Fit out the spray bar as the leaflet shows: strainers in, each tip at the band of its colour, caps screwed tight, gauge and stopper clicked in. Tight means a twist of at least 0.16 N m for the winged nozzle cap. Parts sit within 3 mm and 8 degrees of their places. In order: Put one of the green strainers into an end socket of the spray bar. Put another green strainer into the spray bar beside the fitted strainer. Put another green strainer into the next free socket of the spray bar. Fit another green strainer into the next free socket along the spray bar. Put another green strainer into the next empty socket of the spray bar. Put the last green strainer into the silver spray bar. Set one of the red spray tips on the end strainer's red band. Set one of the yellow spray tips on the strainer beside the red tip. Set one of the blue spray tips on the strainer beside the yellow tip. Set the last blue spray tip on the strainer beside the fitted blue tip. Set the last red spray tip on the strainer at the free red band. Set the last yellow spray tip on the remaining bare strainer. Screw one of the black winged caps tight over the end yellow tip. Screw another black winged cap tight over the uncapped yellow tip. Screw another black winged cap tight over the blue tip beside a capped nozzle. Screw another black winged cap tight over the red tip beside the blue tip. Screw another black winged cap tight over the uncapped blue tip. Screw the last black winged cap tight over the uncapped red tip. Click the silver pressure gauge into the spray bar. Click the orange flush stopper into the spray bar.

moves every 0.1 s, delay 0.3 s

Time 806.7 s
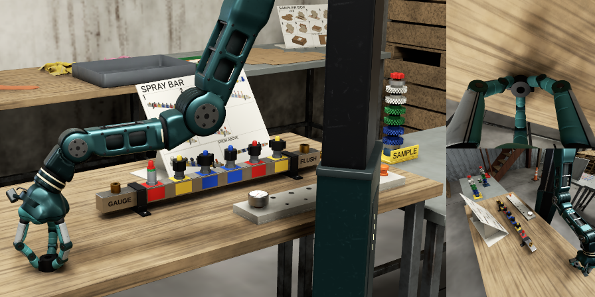C516 R412651581500600500588500547028t500478652i519511651m480511651e489581611

R512471525500502500500
R516471535
R520474541500502499500
R521477543
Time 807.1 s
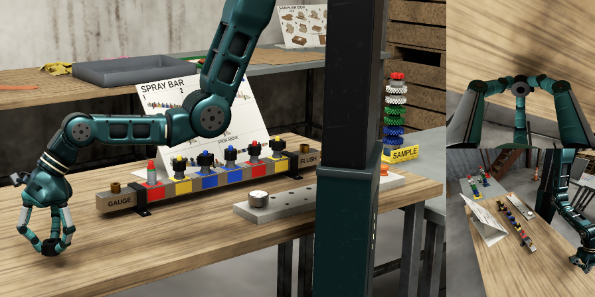C516 R414642585500600500589501546028t500478652i519511651m480511651e492582613

R521480544501502499500
R521482544501502500500
R522484544
R522485545500502499500
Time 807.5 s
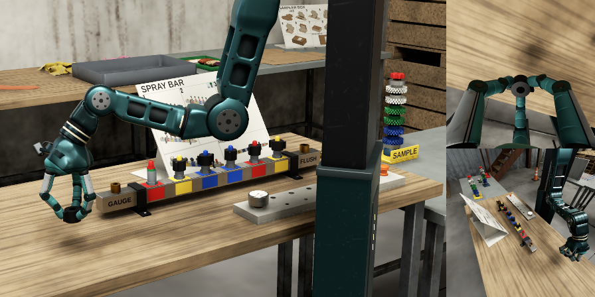C516 R423631603500600499590501544028t500478651i519511651m480511651e502586619

R522485546
R522487546501502499500
R522488546
R522489546501502500500
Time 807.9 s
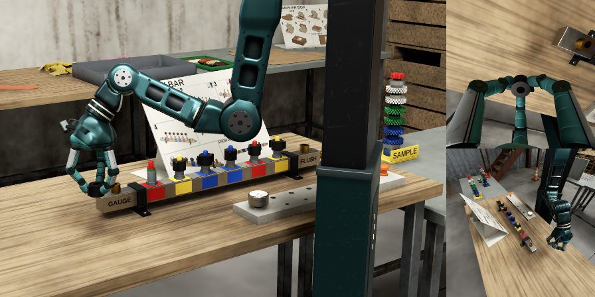C516 R432624622500600499591501541028t500478651i519511651m480511651e510587623

R522491547
R522493547500502499500
R522495547
R522498546501502499500
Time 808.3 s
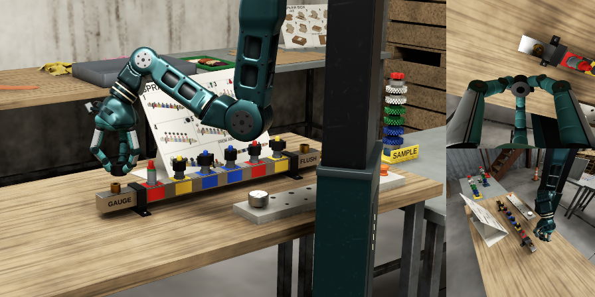C516 R442619641499600500592501539028t500478651i519511651m480511651e515588624

R519501540
R515503533
R510504522
R506503513
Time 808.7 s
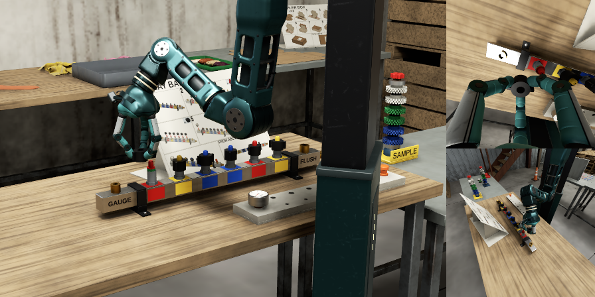C516 R452617661500600500593501536028t500478651i519511651m480511651e514588627

R503502506
R501501502
hold
R500500500500501500500
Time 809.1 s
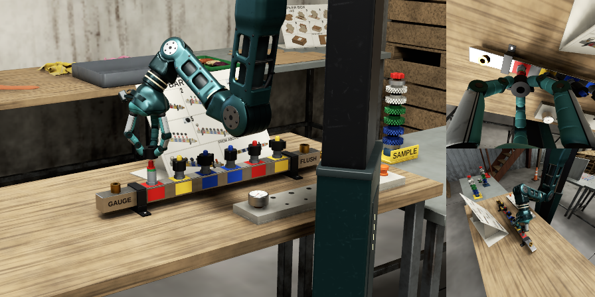C516 R456619669500600500593500536028t500478651i519511651m480511651e513587630

hold
hold
hold
R500505500
R499510500i483491492
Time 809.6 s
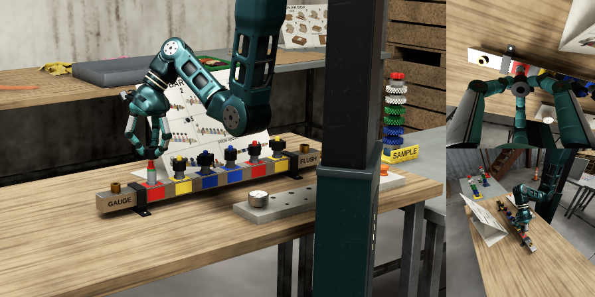C516 R457619670500600500593500535028t500478651i519511651m480511651e513587630

R499513500
R500515500
R500516500
R501515500
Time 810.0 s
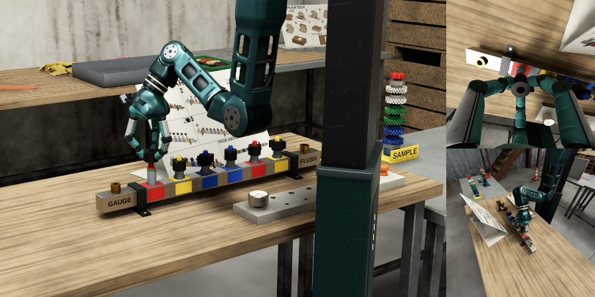C516 R456622670500600500593500535028t500478651i519511651m480511651e514587630

R500511499
R500508500
hold
hold
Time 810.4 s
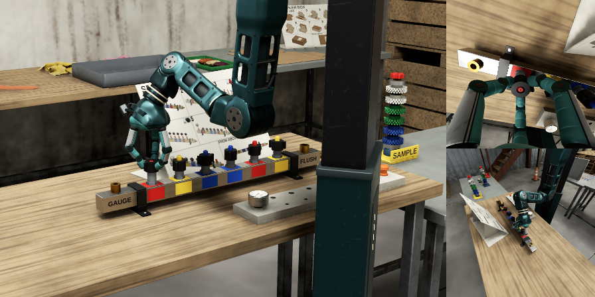C516 R457628670500600500593500535028t500478651i519511651m480511651e515588628

hold
R500500499t500511496i487493495m514492494
R500500497t500504498i496498498m505497498
R500499495t500499500i501500500m499500500
R500499493t500499500
R500499491t500498500i501500500m498501500
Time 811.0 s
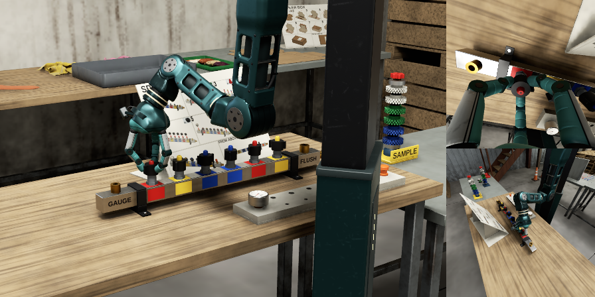C516 R456629670500600500594500535028t500478652i519511652m480512651e515588628

R501498490t500497500i500500499m498501500
R509499486t500493500i503501499m495503500
R516500483t500489500i505503498m492505500
R516500482t500489500m493504501
